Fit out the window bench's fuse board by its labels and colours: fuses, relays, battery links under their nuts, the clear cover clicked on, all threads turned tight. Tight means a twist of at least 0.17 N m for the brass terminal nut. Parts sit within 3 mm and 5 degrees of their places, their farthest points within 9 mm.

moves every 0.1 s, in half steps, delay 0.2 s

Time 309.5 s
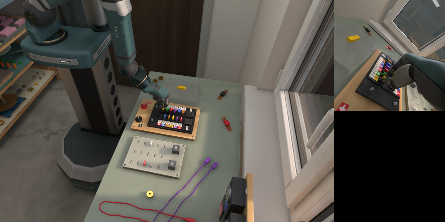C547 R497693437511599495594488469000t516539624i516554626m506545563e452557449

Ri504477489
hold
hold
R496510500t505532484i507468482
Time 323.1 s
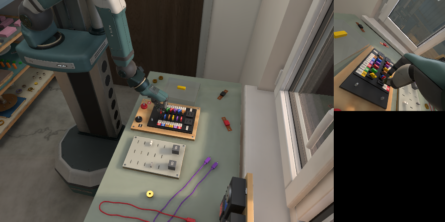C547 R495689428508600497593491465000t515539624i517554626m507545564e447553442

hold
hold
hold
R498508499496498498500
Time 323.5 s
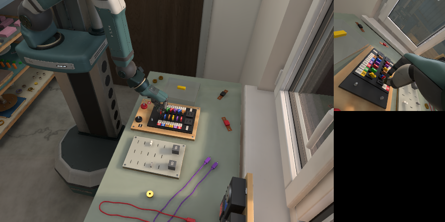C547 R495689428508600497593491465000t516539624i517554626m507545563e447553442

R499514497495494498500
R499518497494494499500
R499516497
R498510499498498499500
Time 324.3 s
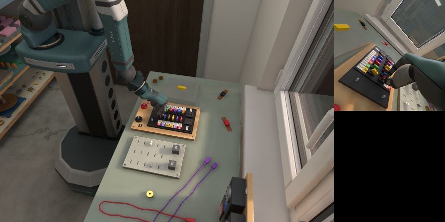C547 R495693427509599493595489469000t516539624i517554626m507545563e449557441

R500506500
hold
hold
hold
R496506498t503516494i503484494m500500501
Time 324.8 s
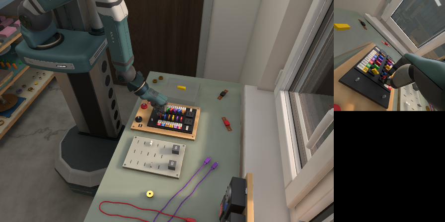C547 R495694427509599493595489469000t516539624i517554626m507545563e450557441

R496508500t503523491i504477490
R496508500t503523490i503477489
Ri502476488m500500499
hold
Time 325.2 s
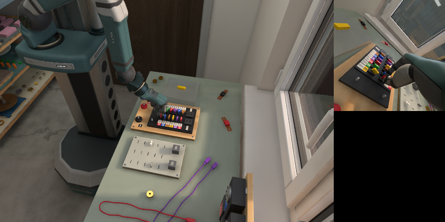C547 R494694427509599493594489469000t516540624i519554626m507545563e450558440

hold
R496508500t506531484i507468481
R496512500t506534481i508465478
R493514501t506535481i508464478
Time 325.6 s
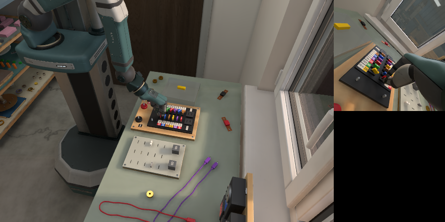C547 R494694427510599493594489469000t515540624i516554626m507545563e450558440

R493514501t506534481
R493516501
R491518500
R491518500
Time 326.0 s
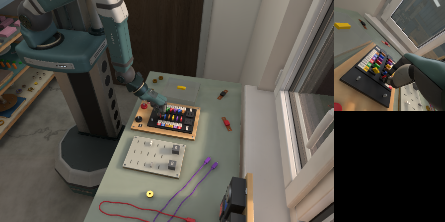C547 R494695427510599493594488469000t515541624i516554626m507545563e450558440

R491518500501500503500t505534481
hold
R493516501
hold
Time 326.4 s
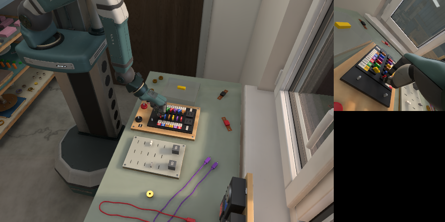C547 R494695427510599492594488469000t515542623i516555626m507545563e451559440

hold
R496508500t504527486i506468483
R498502499t503521491i505475488
R498502499t502513495i503482493
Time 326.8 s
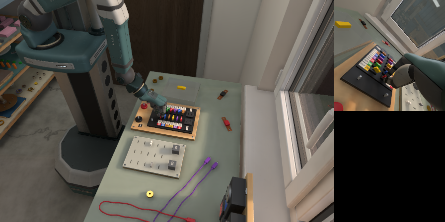C547 R494696427511599492594488469000t515542623i516555626m507545563e451559440

R498502499t502510497i502486495
R498502499t502508497i502489496
R500502500t502506498i502491497
R501498498t501505498i501492497
R501496498t501505499i501494498m500500501
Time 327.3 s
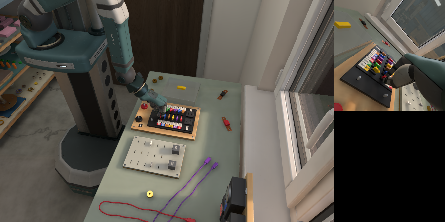C547 R494695427510599493594489469000t515540624i516555626m507545563e450559440

R500494500t501505499i501495499m500499503
R500490500t501505499i501496499
Rt500504499m500499503
Rm500500503
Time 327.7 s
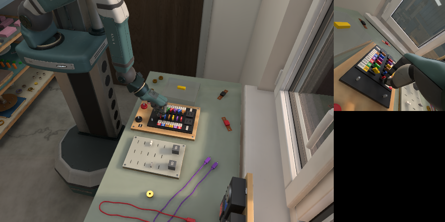C547 R495695427509599493594489469000t515538625i517555626m507545564e450558440

Ri500496499
Rt501504499m500500502
R500496500t500503499i500497499
R497490501t500501500i500499500m500500499
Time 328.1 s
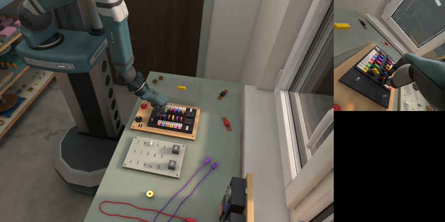C547 R495694427509599493594489469000t515538625i517555626m507544567e450557440

R497482501502502501500t500499500i500501500
R498478499506506501500t500496500i500504500
R498478499508508501500t500493500i500508499m500500503
R498486499i499509500m500500505
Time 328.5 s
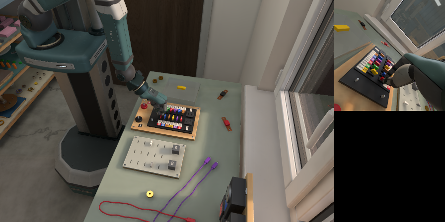C547 R494692427509599493594489469000t515539625i516555626m507544567e449555441

R498496499502502501500m500500505
Rm500499503
Rm499500502
hold
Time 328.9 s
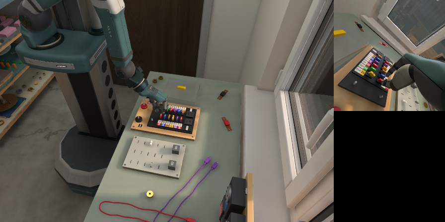C547 R494689427508600497593491465005t515532625i516561626m507544571e447552441

Rt514506499i499510501m500499505
Rt538522491i500540498m499508530
Rt548540476i505565484m497550551
Rt536552462i510566473m496595533
Rt505554456i509544474m500595502
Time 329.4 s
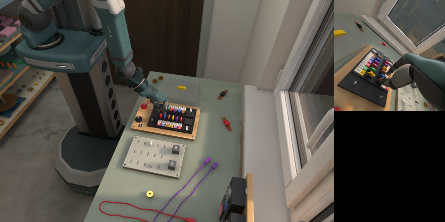C547 R494689427508600497593491465005t531538624i515574627m506543582e447553441

Ri507520484
Rt491516487i503503496m502523484
Rt495504498i501491507m500506495
Rt502498501i499470514m500485509
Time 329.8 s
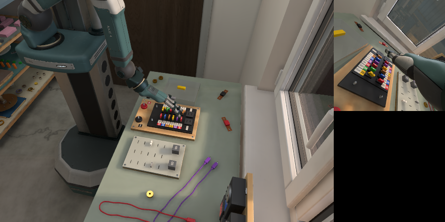C547 R494689427508600497593491465028t563599577i525641600m504642612e447553441

Rt501497503i498452508m500456513
Rt502497502i498454499m500443505
Rt503496503i498469491m500455494
Rt505496502m500478492
